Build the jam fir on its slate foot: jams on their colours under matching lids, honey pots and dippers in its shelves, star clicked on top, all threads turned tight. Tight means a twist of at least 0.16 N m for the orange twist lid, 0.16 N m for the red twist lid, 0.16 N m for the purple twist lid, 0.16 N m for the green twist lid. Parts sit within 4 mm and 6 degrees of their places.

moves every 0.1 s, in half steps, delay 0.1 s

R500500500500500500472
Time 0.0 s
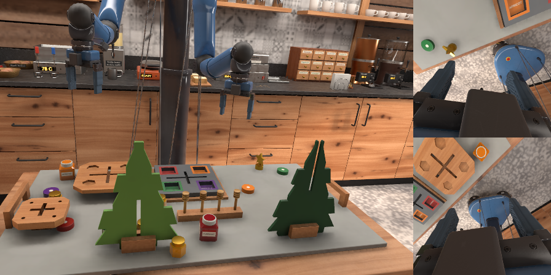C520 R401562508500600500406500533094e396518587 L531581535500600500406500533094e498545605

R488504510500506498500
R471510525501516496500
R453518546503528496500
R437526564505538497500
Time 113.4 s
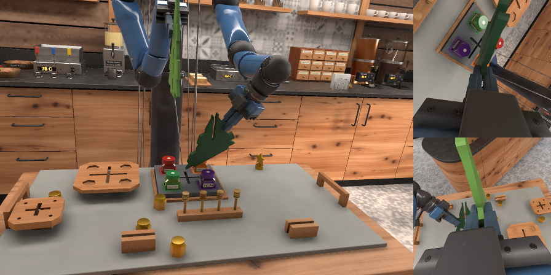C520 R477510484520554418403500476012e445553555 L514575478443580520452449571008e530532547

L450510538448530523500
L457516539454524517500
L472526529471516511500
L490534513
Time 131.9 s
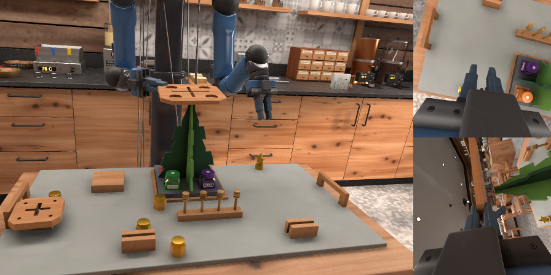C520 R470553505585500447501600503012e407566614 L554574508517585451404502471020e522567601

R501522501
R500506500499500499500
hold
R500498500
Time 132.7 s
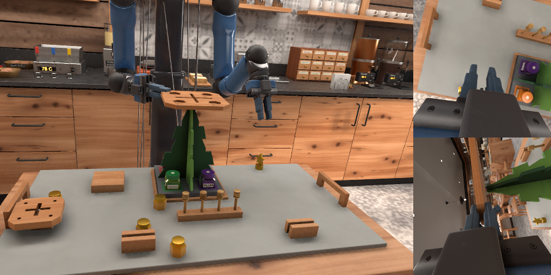C520 R471559507585500447500600500012e407565616 L554574508517585451404502471020e522567601

R500504503
R500504500
R500506500
R500508500
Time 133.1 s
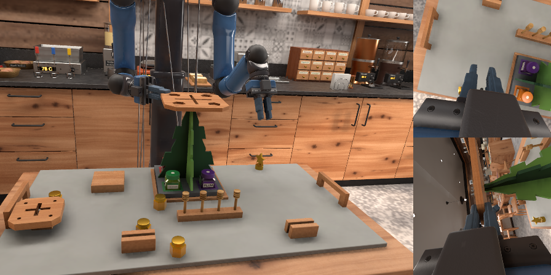C520 R471560507585499447501600500012e407565616 L554574508517585451404502471020e522567601

R501510501
R500510500
hold
R500506500
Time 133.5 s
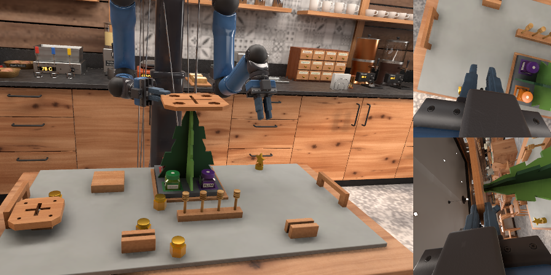C520 R471561507585497447503600499012e407565616 L554574508517585451404502471020e522567601

hold
R500504500
R500498500
R500490500
R501486501
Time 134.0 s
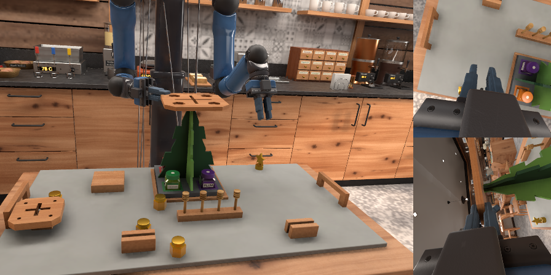C520 R471560507585499447501600500012e407565616 L554574508517585451404502471020e522567601

R500486500
R500490500
hold
hold
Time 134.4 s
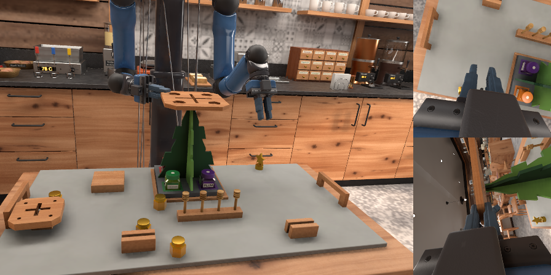C520 R471559507585500447500600500012e407565616 L554574508517585451404502471020e522567601

hold
R494500500
R490502499
R493506499
R497508500
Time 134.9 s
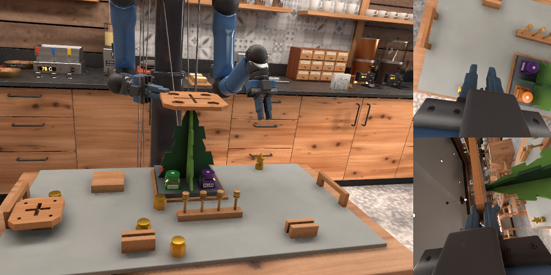C520 R469559507585500448500600500012e407565616 L554574508517585451404502471020e522567601

R499510501
R499510501
R500504500
hold
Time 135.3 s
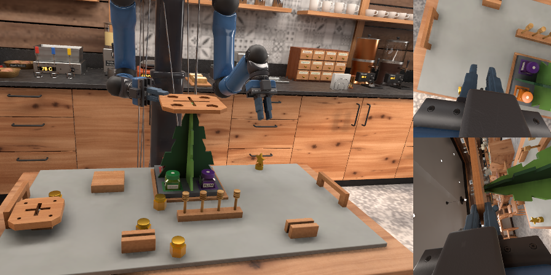C520 R469561507585500447500600500012e407565617 L554574508517585451404502471020e522567601

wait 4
R499496501
hold
hold
hold
R500528500
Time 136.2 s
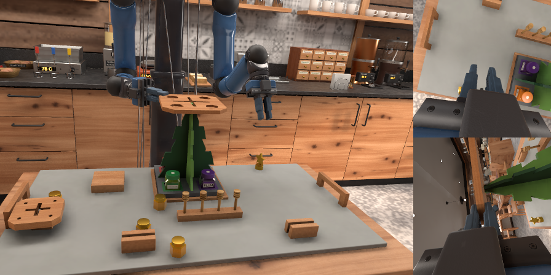C520 R469561507585500447500600500012e407565617 L554574508517585451404502471020e522567601

R500558500
R500570500
R500572500
R500574500
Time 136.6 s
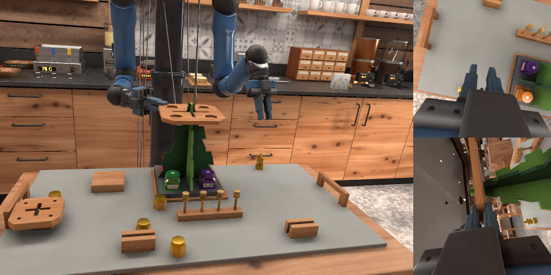C520 R469574507585499447501600500012e407565616 L554574508517585451404502471020e522567601

R501572501
R500568503
R499564501
R499556499
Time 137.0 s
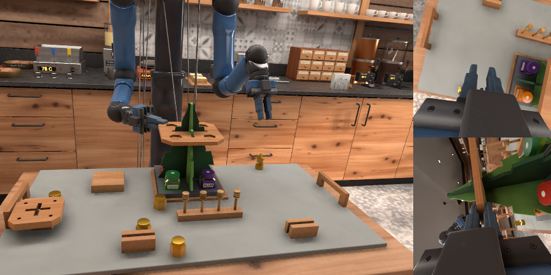C520 R469590507585499448501600500012e408566612 L554574508517585451404502471020e522567601

R500548500
R501536501
R500524500
R500514500
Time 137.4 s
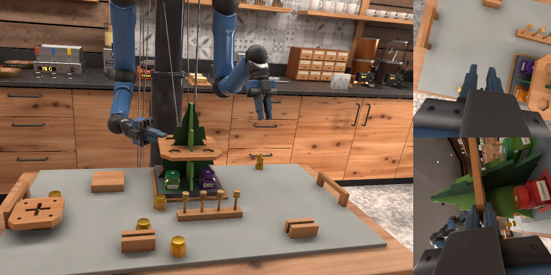C520 R469600507585500447501600500012e408567609 L554574508517585451404502471020e522567601

R499510501
hold
hold
hold
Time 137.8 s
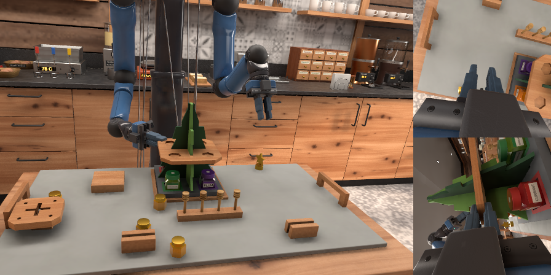C520 R469602507585499448501600500012e408567608 L554574508517585451404502471020e522567601

hold
R500500500500500500540
R500500500500500500540
R500500500500500500540
R500500500500500500540
R500500500500500500540
R500498500500500500529
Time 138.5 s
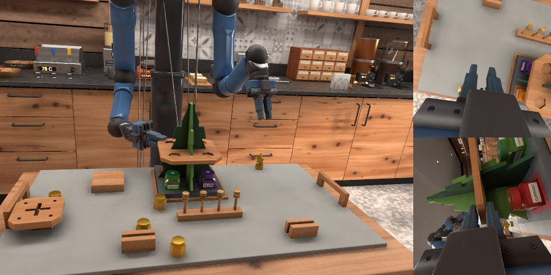C520 R469602507585499448501600500033e408567608 L554574508517585451404502471020e522567601

hold
hold
R489500509
R465500522
